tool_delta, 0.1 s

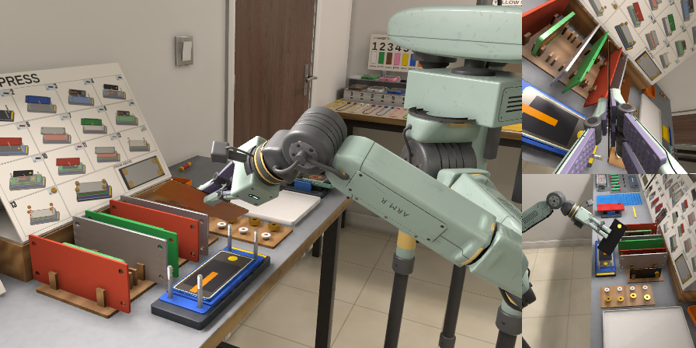R -69 291 777, -59 55 59, 8 -68 72, 1. Base. Camera 1306, 1 31 95, 100 -3 0

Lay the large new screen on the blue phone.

R480480487486514480499 B500500500
